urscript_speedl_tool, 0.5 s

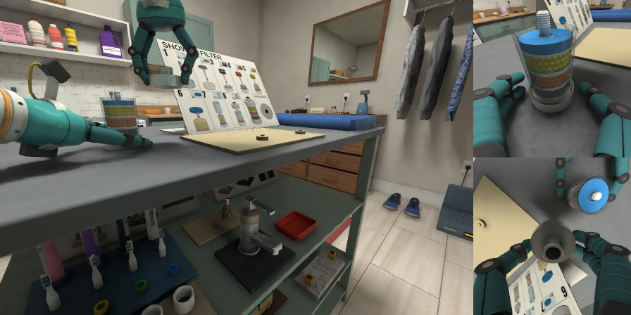R -143 -60 410, 0 100 -1, -100 0 4, 55, tips 0 -36 145, 12 36 147, -12 35 146. L -216 56 348, 26 30 92, 94 12 -31, 80, tips 0 49 146, 12 -48 147, -12 -48 147. Base. Head -33 15. Camera 954, 0 26 97, 100 0 0

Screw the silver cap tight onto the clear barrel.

speedl(in_tool([0.073, 0.192, 0.000, 0.00, -0.01, -0.25]), a=5) # right
rq_move(175) # right
set_thumb([0.000, 0.000, 0.000]) # right
set_index([0.000, 0.000, 0.000]) # right
set_middle([0.000, 0.000, 0.000]) # right
speedl(in_tool([0.000, 0.000, 0.000, 0.00, 0.00, 0.00]), a=5) # left
rq_move(93) # left
set_thumb([0.000, 0.000, 0.000]) # left
set_index([0.000, 0.000, 0.000]) # left
set_middle([0.000, 0.000, 0.000]) # left
set_base([0.000, 0.000, 0.000])
set_head([0.00, 0.00])
